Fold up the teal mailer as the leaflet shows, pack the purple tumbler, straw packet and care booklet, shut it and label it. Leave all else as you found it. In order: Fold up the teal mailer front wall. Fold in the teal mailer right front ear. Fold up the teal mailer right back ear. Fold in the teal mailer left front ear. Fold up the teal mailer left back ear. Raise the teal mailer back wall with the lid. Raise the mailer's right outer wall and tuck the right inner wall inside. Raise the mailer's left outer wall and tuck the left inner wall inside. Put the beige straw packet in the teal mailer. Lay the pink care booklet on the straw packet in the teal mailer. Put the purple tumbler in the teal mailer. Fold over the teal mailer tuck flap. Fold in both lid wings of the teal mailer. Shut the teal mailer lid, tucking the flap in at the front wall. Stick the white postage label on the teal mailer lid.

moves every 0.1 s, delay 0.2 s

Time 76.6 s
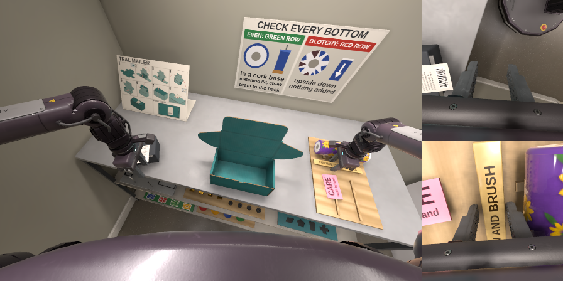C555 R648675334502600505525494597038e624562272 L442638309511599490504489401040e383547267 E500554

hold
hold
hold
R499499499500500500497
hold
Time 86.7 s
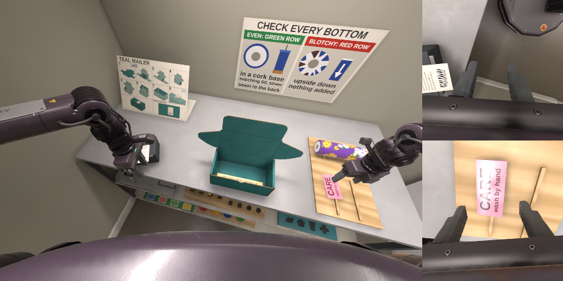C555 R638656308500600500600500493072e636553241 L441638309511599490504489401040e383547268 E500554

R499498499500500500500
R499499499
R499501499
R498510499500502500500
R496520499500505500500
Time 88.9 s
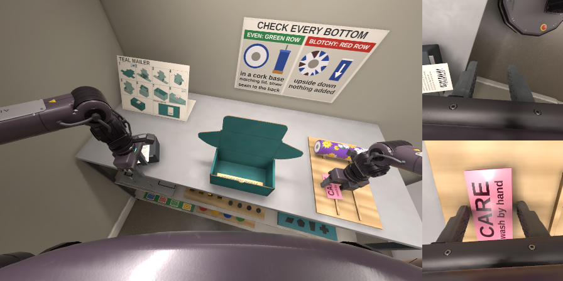C555 R637675308500600500598500483066e634556252 L442638309511599490504489401040e383547268 E500554

R499499499500500500497
hold
R499499499500500500497
hold
R500499499500500500497
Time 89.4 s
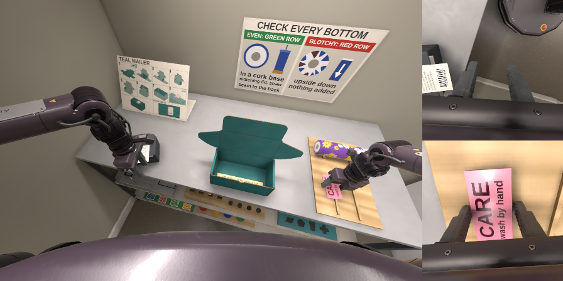C555 R637675308500600500598500483060e634556252 L442638309511599490504489401040e383547268 E500554

hold
R499499499501500500497
hold
hold
hold
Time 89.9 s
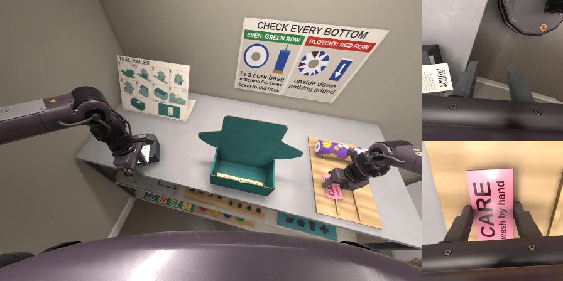C555 R637675308500600500598500483054e634556251 L442638309511599490504489401040e383547268 E500554

hold
hold
R498499499
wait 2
R499499499
hold
R499497499
R499487499
R499474499500499500500
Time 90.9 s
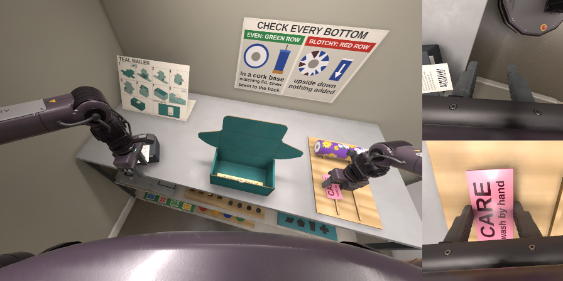C555 R636675308500600500598500483053e634556251 L442638309511599490504489401040e383547268 E500554

R496463497500495500500
R491458495500490500500
R486465492500483499500
R483475490499478500500
R481480490499476500500
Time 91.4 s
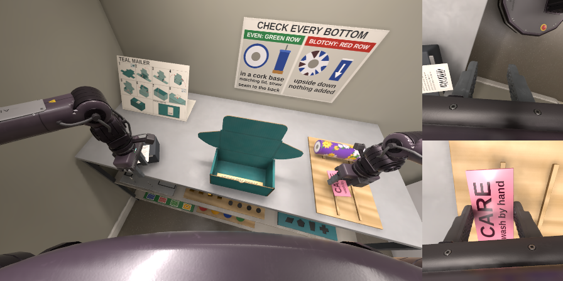C555 R635661307500600500600500490053e635553242 L442638309511599490504489401040e383547268 E500554

R480482491500476500500
R479483491500476500500
R477483492500476500500
R474485495499476500500
R470488498499476501500
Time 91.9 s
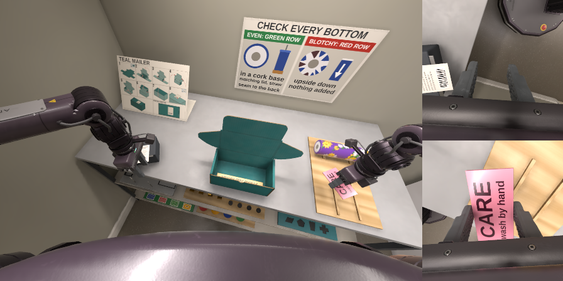C555 R624649302500600500594500535053e636553234 L442638309511599490504489401040e383547268 E500554

R465493502499476501500
R460497506498476501500
R456499509498476502500
R454500510498476502500e494495540 Le501500500
R452500510498477501500e491493545
